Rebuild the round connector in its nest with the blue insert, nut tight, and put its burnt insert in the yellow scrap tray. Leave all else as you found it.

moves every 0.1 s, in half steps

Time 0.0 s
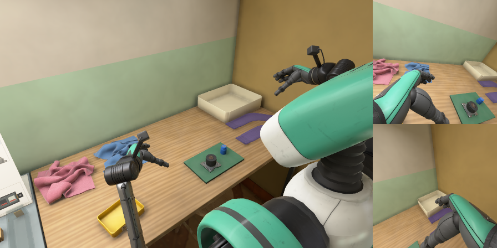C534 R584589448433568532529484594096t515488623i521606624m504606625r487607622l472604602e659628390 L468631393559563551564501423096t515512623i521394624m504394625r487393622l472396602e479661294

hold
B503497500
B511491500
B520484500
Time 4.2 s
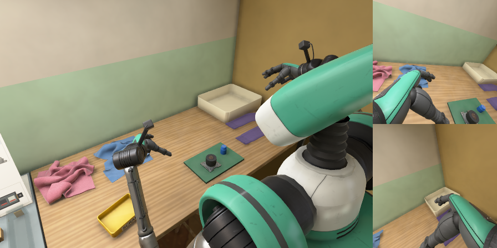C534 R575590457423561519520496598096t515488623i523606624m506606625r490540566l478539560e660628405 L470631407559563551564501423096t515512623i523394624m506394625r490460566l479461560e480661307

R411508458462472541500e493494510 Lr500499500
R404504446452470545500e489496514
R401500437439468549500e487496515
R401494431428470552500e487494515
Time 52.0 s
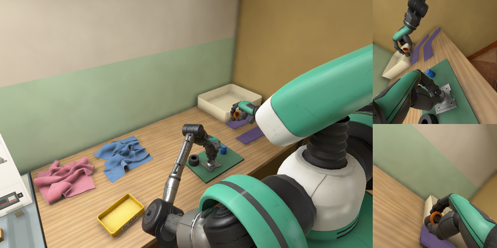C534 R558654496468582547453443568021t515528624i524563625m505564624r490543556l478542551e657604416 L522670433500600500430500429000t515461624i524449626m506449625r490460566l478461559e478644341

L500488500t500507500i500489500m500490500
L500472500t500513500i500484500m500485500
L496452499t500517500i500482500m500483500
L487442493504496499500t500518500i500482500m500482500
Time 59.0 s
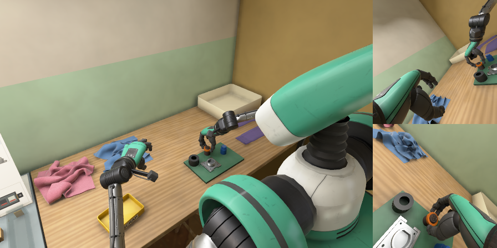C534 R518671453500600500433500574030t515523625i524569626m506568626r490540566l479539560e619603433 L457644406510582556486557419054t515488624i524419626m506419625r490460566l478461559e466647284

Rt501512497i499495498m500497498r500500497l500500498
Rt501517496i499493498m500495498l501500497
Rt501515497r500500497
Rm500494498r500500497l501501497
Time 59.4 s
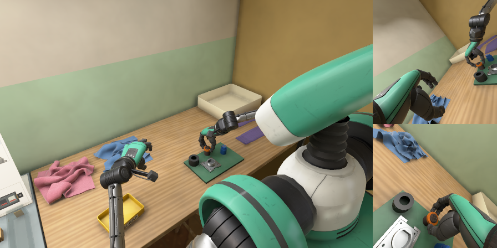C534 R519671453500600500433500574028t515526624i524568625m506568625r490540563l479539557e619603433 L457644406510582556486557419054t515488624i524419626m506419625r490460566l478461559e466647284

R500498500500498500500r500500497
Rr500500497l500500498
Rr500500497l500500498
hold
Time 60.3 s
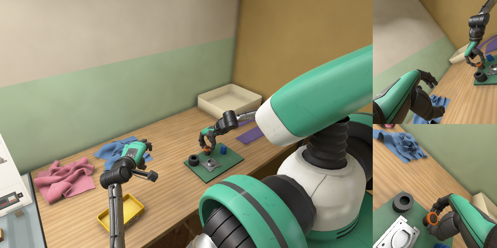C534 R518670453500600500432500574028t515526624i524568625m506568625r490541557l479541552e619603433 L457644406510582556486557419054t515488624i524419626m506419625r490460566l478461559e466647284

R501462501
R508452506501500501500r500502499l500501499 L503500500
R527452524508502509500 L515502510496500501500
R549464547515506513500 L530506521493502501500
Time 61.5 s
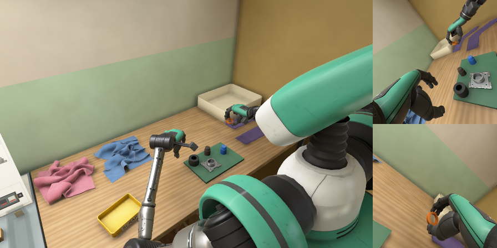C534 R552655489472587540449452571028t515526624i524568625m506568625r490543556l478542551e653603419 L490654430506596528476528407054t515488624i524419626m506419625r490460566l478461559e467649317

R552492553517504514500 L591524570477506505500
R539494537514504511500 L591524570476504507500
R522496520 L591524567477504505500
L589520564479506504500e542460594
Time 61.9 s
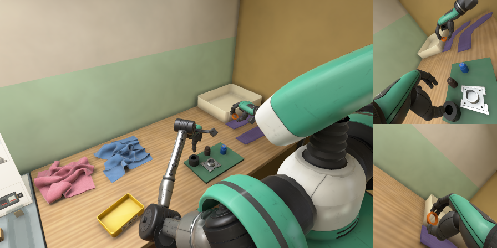C534 R559654496468582547454443568028t515526624i524568625m506568625r490543556l478542551e657604416 L508659444503599511472511405054t515488624i524419626m506419625r490460566l478461559e476645338

L575518556482504504500e536458579
L556514546486502506500
L541512530490502501500
L527506519494502500500
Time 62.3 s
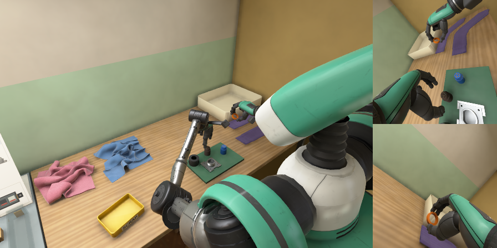C534 R559654496468582547454443568028t515526624i524568625m506568625r490543556l478542551e657604416 L519662452500600500470500405054t515488624i524419626m506419625r490460566l478461559e483638352

L514504509
hold
hold
hold
L499514499t500493500i500505500m500505500
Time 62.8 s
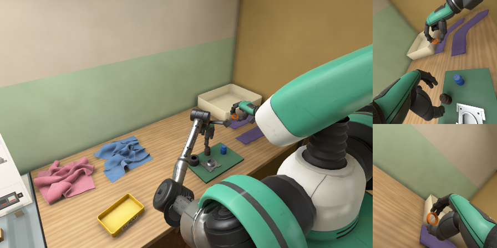C534 R559654496468582547454443568028t515526624i524568625m506568625r490543556l478542551e657604416 L520662452500600500470500405054t515488624i524419626m506419625r490460566l478461559e485637354

L499528499
L499538499i500505500m500505500
L500536500t500496500i500505500m500505500
L500530500t500496500i500506500m500505500
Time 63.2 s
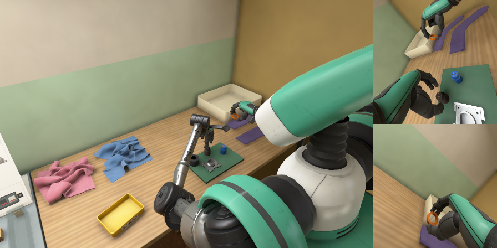C534 R559654496468582547454443568028t515526624i524568625m506568625r490543556l478542551e657604416 L520669452500600500470500405041t515481624i524425626m506425625r490460566l478461559e485640352

L500520500t500496500i500506500m500505500
Lt500496500i500506500m500505500
Lt500496500i500506500m500505500
Lt500496500i500506500m500505500
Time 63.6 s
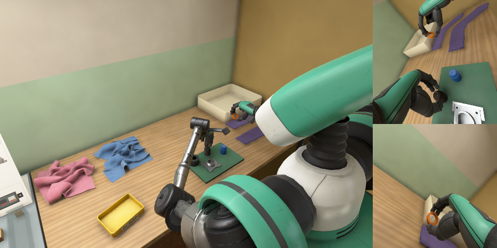C534 R559654496468582547454443568028t515526624i524568625m506568625r490543556l478542551e657604416 L520671452500600500470500405029t515476625i524433626m506432625r490460566l478461559e485641351

Lt500495500i500506500m500505500
Lt500495500i500506500m500505500
Lt500495500i500506500m500505500
Lt500495500i500506500m500505500
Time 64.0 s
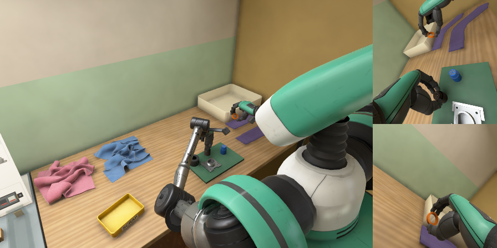C534 R559654496468582547454443568028t515526624i524568625m506568625r490543556l478542551e657604416 L520671452500600500470500405017t515471625i524440626m506438625r490460566l478461559e485641351

Lt500500499i500501499m500502500
Lt500493498i499504498m500502499r500500499
Lt501487497i499506498m500504498r500500497l501499498
Lt501483495i499508497m500505497
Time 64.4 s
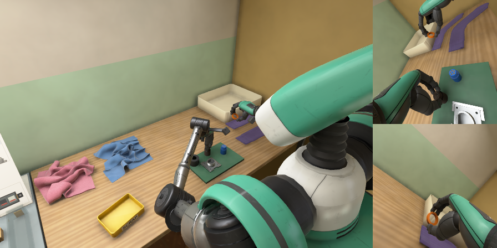C534 R559654496468582547454443568028t515526624i524568625m506568625r490543556l478542551e657604416 L520671452500600500470500405015t515470624i524441626m506439625r490460565l479461559e485641351

L499494499m500506497r500500497l501499497
L499486499i498509497m500507497r500500497
L500470500l500500498
L501456499500498500500t502486496r500500497l500500498
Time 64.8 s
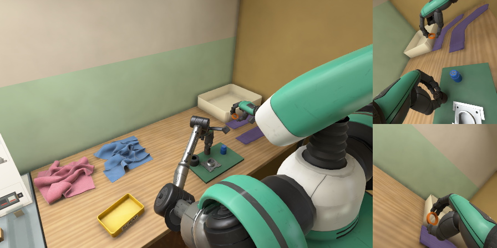C534 R559654496468582547454443568028t515526624i524568625m506568625r490543556l478542551e657604416 L520669452500600500470500405014t515469624i524441626m506439625r490460561l479460556e485640352

L493448493503498500500
Rt500513496 L480448483507496501500t502485496r500500497l500499498
L456460464516492504500
L433476443525486506500r499499498l500499498
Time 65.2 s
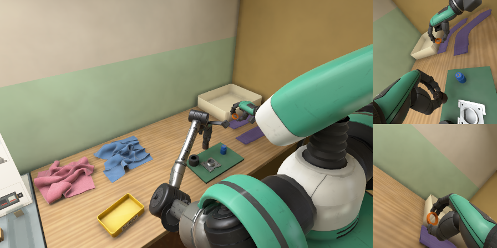C534 R559654496468582547454443568028t515526624i524568625m506568625r490543556l478542551e657604416 L516659449499600506473505404014t515469624i524442626m506439625r491460558l479459553e481640349

L410490426532484507500
R499498499 L402496414535482507500
L396498412538480507500r500499499l500499499
L395498410538480507500
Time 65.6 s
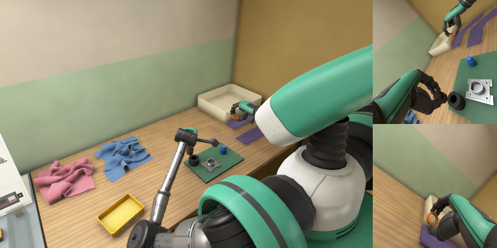C534 R559654496468582547454443568028t515526624i524568625m506568625r490543556l478542551e657604416 L497657434492595529484528405014t515469624i524442626m506439625r490459557l478459552e469648323

L395500410538478507500e464502339
L397500410535478507500t503485495r500499499e479490341
L403502407527474504500
Rt502513497 L409506402517466500500
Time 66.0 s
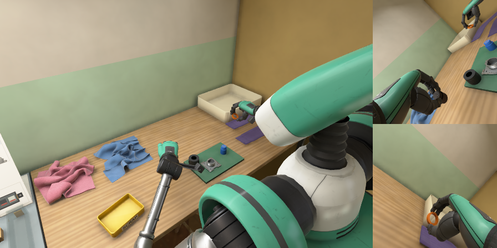C534 R559654496468582547454443568028t515526624i524568625m506568625r490543556l478542551e657604416 L476657417482585549497549413014t516469624i524441626m506439625r490458556l478458551e464647292

L414510399509458494500
L416512398501454490500
L416512398499452490500
L419512398499452490500
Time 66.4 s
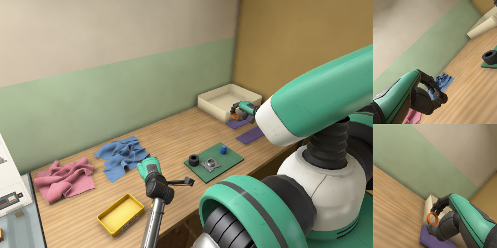C534 R559654496468582547454443568028t515525624i524568625m506568625r490543556l478542551e657604416 L459658396473585545525552418014t516469624i524441626m506439625r490457556l478458551e470644271

L423512402497454491500
L430510412497458491500
L438508426497464491500
L447508437499470493500
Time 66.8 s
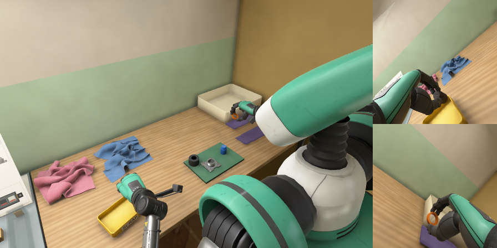C534 R559654496468582547454443568028t515525624i524568625m506568625r490543556l478542551e657604416 L445660378467587536550549429014t516469624i524441626m506439625r490457556l478458551e479644259

L458508449499476496500e527500479
L468506459497480497500e518500485
L479504473499486499500e511500492
Le506502497
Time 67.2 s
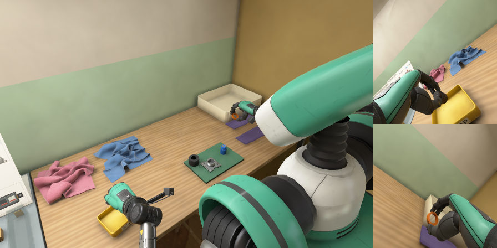C534 R559654496468582547454443568028t515525624i524568625m506568625r490543556l478542551e657604416 L438661370465588531561547436014t516469624i524441626m506439625r490457556l478458551e483644255

hold
hold
hold
L497510503496500496500
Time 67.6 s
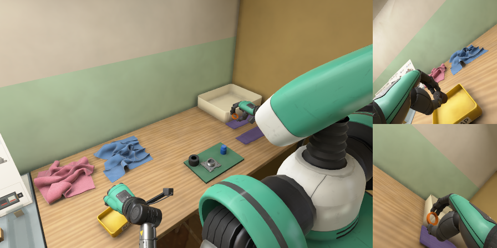C534 R559654496468582547454443568028t515525624i524568625m506568625r490543556l478542551e657604416 L438662369464588530561547436014t516469624i524441626m506439625r490457556l478458551e484644255

L494522506490500490500
L491532506487500484500
L490536507486500483500
L491534508487502484500
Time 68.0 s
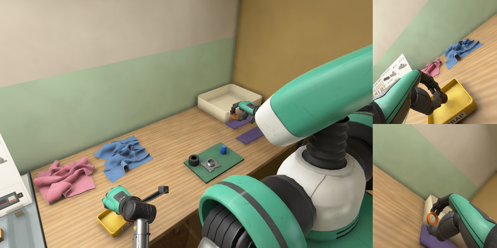C534 R559654496468582547454443568028t515525624i524568625m506568625r490543556l478542551e657604416 L436669370474594522566534433014t516469624i524441626m506439625r490457556l478458551e478643258

L494528506489502489500
L497518503492500491500
L499510501494500494500
L499504501
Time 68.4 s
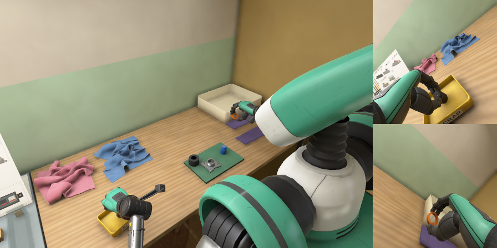C534 R559654496468582547454443568028t515525624i524568625m506568625r490543556l478542551e657604416 L436672371479596517567527431014t516469624i524441626m506439625r490457556l478458551e474642261

hold
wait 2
Lt501492499i499504499m500504499
Lt499500500i500501500m500501500
L500500500500498500500t500501500i500499500m500499500
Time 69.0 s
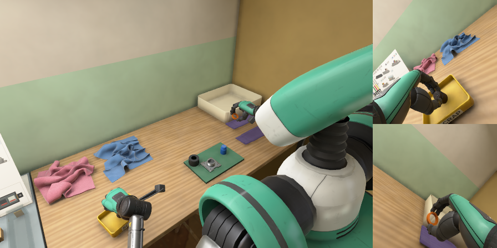C534 R559654496468582547454443568028t515525624i524568625m506568625r490543556l478542551e657604416 L436673371479596518567527431015t516470625i525441626m506439625r490457556l478458551e474642261

Lt500501500i500498500m500498500
Lt500501500i500498500m500497500
L500498500t500502500i500497500m500497500
L500484500t500508500i500489500m500492500r500500503l501502502
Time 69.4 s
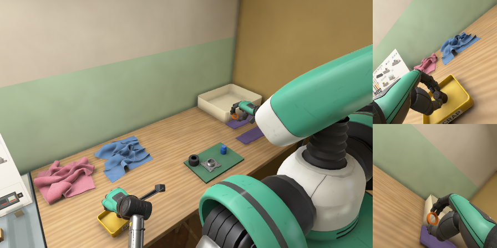C534 R559654496468582547454443568028t515525624i524568625m506568625r490543556l478542551e657604416 L436673371479596517567527431020t515472625i525438626m506436625r490457556l478458551e474642261

L500466500t500513500i499485500m500487500r500501504l500501503
L496446504t500516500i499482500m500484500r500502507l501502505
L493434516501504501500t500517500i499483500m500483500l500501504e466476514
L508436537504514504500t500510500m500489500r500500504
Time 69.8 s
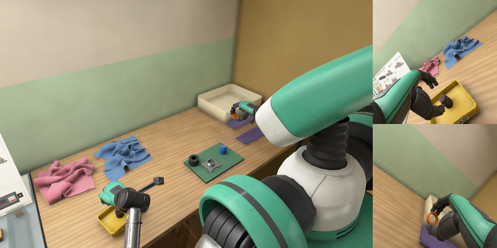C534 R559654496468582547454443568028t515525624i524568625m506568625r490543556l478542551e657604416 L435663372479596518567527431056t515489625i524418626m506418626r490459563l479460556e470639263

L532450558507524507500i500494499r500500502l500500502
L564472580508536511500r500500502
L588488593511544514500l500500502
L605498596513548516500r500500502
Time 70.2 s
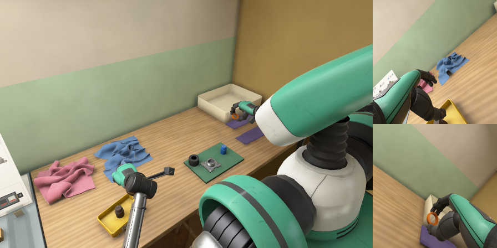C534 R559654496468582547454443568028t515525624i524568625m506568625r490543556l478542551e657604416 L446656387477593528547535419066t515494625i524412625m506413626r490459565l478460558e464638271

L614502590515550516500
L617502584515552516500l501501501
L617502581514552514500
L614502584511550514500
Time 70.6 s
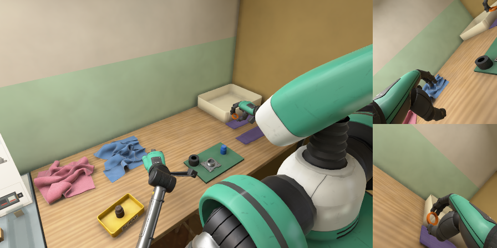C534 R559654496468582547454443568028t515525624i524568625m506568625r490543556l478542551e657604416 L469656405479588543513546412066t515494625i524412625m506413626r490459566l479461560e464645282

L610504588507550513500
L611506590497550508500
L614508587484548504500
L618510583472546503500
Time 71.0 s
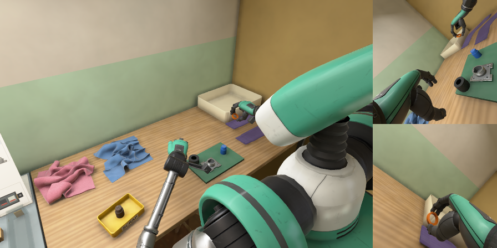C534 R559654496468582547454443568028t515525624i524568625m506568625r490543556l478542551e657604416 L491658423489588547481544412066t515494625i524412625m506413626r490459566l479461560e464648303

L620512581466544503500
L622512581463544503500
L622512581465544501500
L618512577465542501500
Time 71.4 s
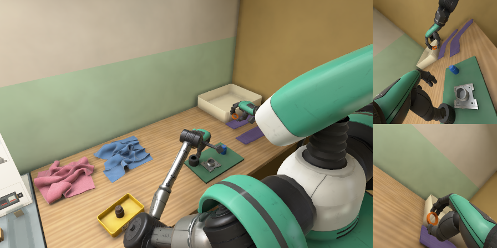C534 R559654496468582547454443568028t515525624i524568625m506568625r490543556l478542551e657604416 L515661439498597526453522414066t515494625i524412625m506413626r490459566l479461560e469643333

Ri499492498m499493497 L610512572467538501500
L596510560473534501500
L579508549477528500500
L559506534483520500500
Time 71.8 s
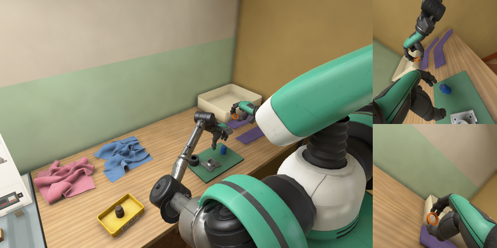C534 R559654496468582547454443568028t515525624i524568625m505567624r490543556l478542551e657604416 L534663451500600505434504425066t515494625i524412625m506413626r490459566l479461560e484634356

L544504524489514500500e544466544
L523502514e520476523
Le506490509
L500498500500500500500
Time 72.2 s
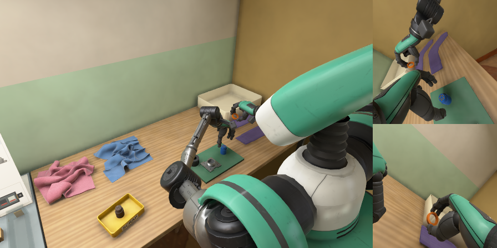C534 R559654496468582547454443568028t515525624i524568625m505567624r490543556l478542551e657604416 L540664454500600500429500429066t515494625i524412625m506413626r490459566l479461560e490628362

L500500497
hold
L500510500t500497500i500506500m500505500
L500524500e493498499
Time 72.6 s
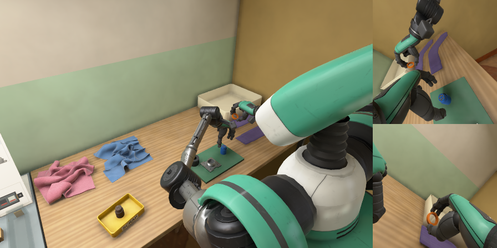C534 R559654496468582547454443568028t515525624i524568625m505567624r490543556l478542551e657604416 L540664454500600500429500430065t515493625i524414625m506414626r490459566l479461560e490629362

L500538497t500497500i500505500m500505500e490500496
Rm501495498 L497544497t500497500i500505500m500505500
L500540497t500497500i500505500m500505500
L499528499t500497500i500505500m500505500
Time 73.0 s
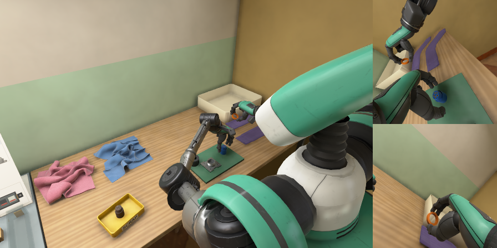C534 R559654496468582547454443568028t515525624i524568625m506568624r490543556l478542551e657604416 L540673453500600500429500429053t515489625i524421625m506421626r490459566l479461560e489630361

L500516500t500496500i500505500m500506500
L500506500t500496500i500505500m500506500
Lt500496500i500505500m500506500
Lt500495500i500505500m500506500
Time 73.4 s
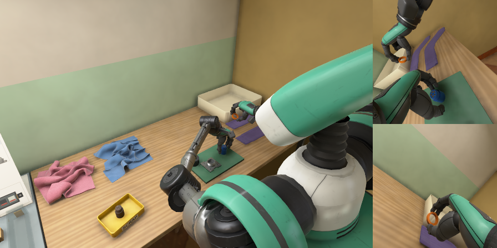C534 R559654496468582547454443568028t515525624i524568625m507568624r490543556l478542551e657604416 L540675453500600500429500430042t516485625i524427625m506428626r490459566l479461560e490631361

Lt499495500i500505500m500506500
L500500500500498500500t499495500i500505500m500506500
Lt500494499i500505500m500506499
Lt500494499i500505500m500506499
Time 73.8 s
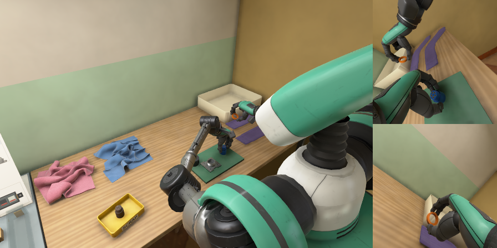C534 R559654496468582547454443568028t515525624i524568625m507568624r490543556l478542551e657604416 L540675454500600500430500429030t515479625i524433625m506435626r490459566l479461560e490631361

Lt500494500i500505500m500506500
Lt500501500i500505500m500500499
Lt500501500i500505500m500500499
Li500503500
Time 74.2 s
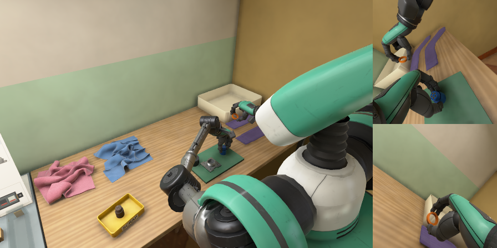C534 R559654496468582547454443568028t515525624i524568625m507568624r490543556l478542551e657604416 L540675454500600500430500429026t515479625i524439626m506436625r490459566l479461560e490631361

Lt500491498i500501499m500504499r500500499l500500499
Lt501485498i499502499m500506499r500500497l500500497
Lt501490498i499501499m500504499l501500497
L500496500t501490499i499504499m500506499r500500497
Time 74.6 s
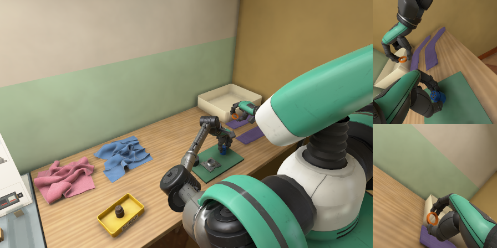C534 R559654496468582547454443568028t515525624i524568625m507568624r490543556l478542551e657604416 L540675453500600500430500429024t515476624i524438625m507437625r490460564l479461557e490631360

L500488500t501489498m499507498r500500497l501499497
L501478499i499505498r500500497
L499464496r500500497l500500498
L493454490t500488497m500507497r500500497l500500498
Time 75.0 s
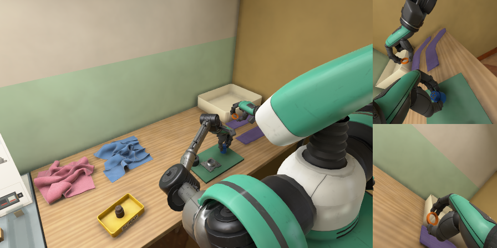C534 R559654496468582547454443568028t515525624i524568625m507568624r490543556l478542551e657604416 L540671453500600500430500429023t516476625i523439625m506437626r490460561l479460555e489630361

L476460473l500500498
L461476454500502500500r500499497l500499498
L448494439499504501500t500487497i500505499m500507497
L445500433499506501500t500485497i499506499m500508497l500499499
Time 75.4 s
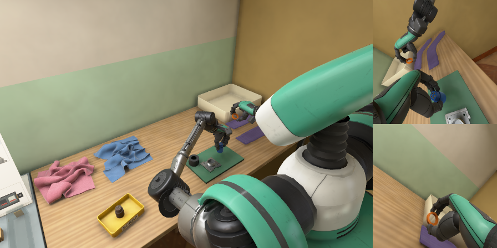C534 R559654496468582547454443568028t515525624i524568625m507568624r490543556l478542551e657604416 L533665445500600500429500430023t516476624i523439625m506438626r491459557l479460552e480631355

L451504439500506500500i499506498m500508496r499499499l500499499
L461504452
L472504466497504500500r499499499l500499499e471502470
L480500477
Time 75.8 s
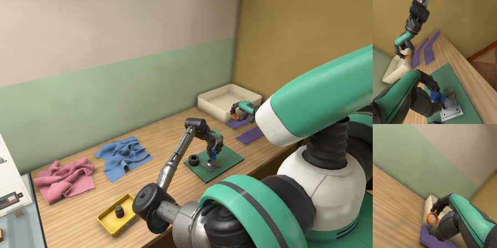C534 R559654496468582547454443568028t515525624i524568625m507568624r490543556l478542551e657604416 L525666435500600501427500432023t515476625i523439625m507438625r490458557l478459551e471634346

hold
L496500496500500500500
hold
hold
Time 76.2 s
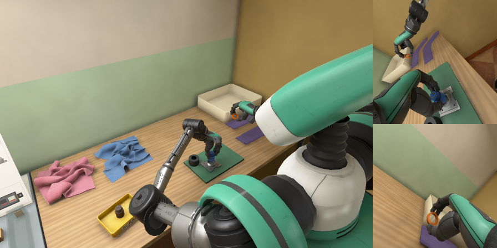C534 R559654496468582547454443568028t515525624i524568625m507568624r490543556l478542551e657604416 L523666434500600500426500432023t515476625i523439625m507438625r490458556l478458551e470634344

hold
L501502499
L501504499503502503500
L501508499504504504500
L500508500504504504500
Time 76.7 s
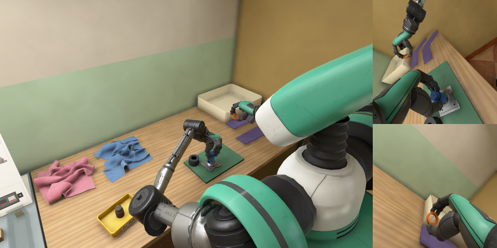C534 R559654496468582547454443568028t515525624i524568625m507568624r490543556l478542551e657604416 L523667434498600502425500434023t515476625i523439625m507438625r490458556l478458551e470634344

L499508499
L499506499
L501508499
L500508500
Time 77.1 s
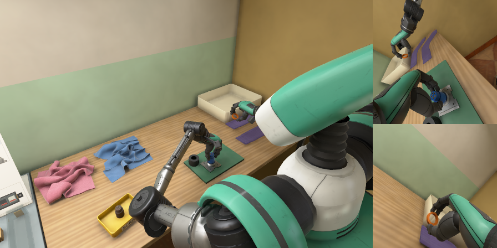C534 R559654496468582547454443568028t515525624i524568625m507568624r490543556l478542551e657604416 L523669434497600503425500434023t515476625i523439625m507438625r490458556l478458551e470635344

L500510500
L500510500
L500510500
L500510500
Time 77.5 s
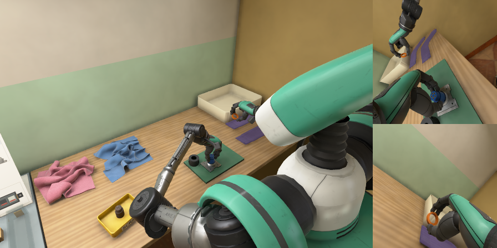C534 R559654496468582547454443568028t515525624i524568625m507568624r490543556l478542551e657604416 L523671434497600502425500434023t515476625i523439625m507438625r490458556l478458551e470635343

L500510500t500484496i500504499m499509497r500499499
L500510500
L500508500
L501508499
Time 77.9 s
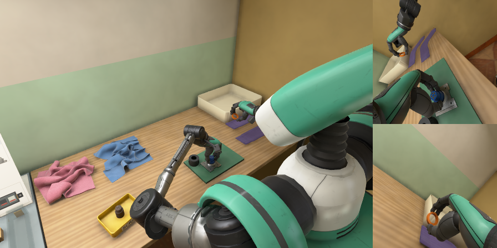C534 R559654496468582547454443568028t515525624i524568625m507568624r490543556l478542551e657604416 L523673434497600503425500434023t515476624i524439625m506438625r490457556l478458551e471636343

L501506499
hold
L500504500
L500504500500500500500
hold
L500500500
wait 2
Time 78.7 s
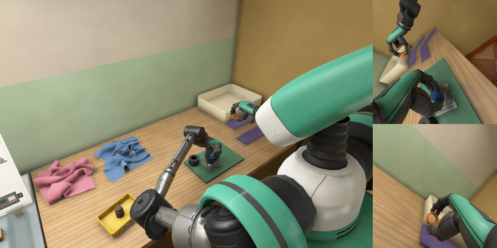C534 R559654496468582547454443568028t515525624i524568625m507568624r490543556l478542551e657604416 L523673434497600503425500434023t515476624i524439625m506438625r490457556l478458551e471636343

Rt501513498m499495499
L500500500
hold
hold
